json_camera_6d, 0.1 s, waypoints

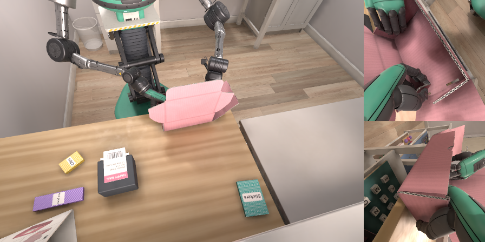R -89 -14 805, 8 97 22, 98 -11 14, 10, tips 14 31 124, 21 57 125, 4 56 126, -13 57 122, -28 56 109. L 121 -61 834, 41 53 74, 84 -54 -7, 17, tips 16 -54 118, 25 -74 126, 3 -99 123, -12 -70 122, -27 -72 109. Base. Camera 1447, 5 -53 -84
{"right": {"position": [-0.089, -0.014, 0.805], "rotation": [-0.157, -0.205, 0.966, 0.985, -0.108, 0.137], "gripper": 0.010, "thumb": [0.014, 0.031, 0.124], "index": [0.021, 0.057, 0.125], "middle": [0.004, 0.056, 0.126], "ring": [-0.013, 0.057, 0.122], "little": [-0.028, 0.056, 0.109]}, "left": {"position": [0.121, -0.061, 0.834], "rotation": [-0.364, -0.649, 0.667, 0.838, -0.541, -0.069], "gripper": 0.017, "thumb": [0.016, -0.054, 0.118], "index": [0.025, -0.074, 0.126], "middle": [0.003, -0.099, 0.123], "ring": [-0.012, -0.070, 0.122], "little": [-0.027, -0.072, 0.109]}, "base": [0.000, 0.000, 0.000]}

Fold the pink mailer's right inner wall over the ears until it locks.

{"right": {"position": [-0.090, -0.011, 0.810], "rotation": [-0.154, -0.191, 0.969, 0.985, -0.107, 0.136], "gripper": 0.007, "thumb": [0.015, 0.037, 0.123], "index": [0.021, 0.054, 0.125], "middle": [0.004, 0.056, 0.125], "ring": [-0.012, 0.054, 0.121], "little": [-0.027, 0.054, 0.109]}, "left": {"position": [0.121, -0.059, 0.840], "rotation": [-0.361, -0.658, 0.661, 0.840, -0.538, -0.076], "gripper": 0.002, "thumb": [0.019, -0.066, 0.111], "index": [0.024, -0.068, 0.126], "middle": [0.003, -0.101, 0.124], "ring": [-0.012, -0.070, 0.122], "little": [-0.027, -0.073, 0.109]}, "base": [0.000, 0.000, 0.000]}
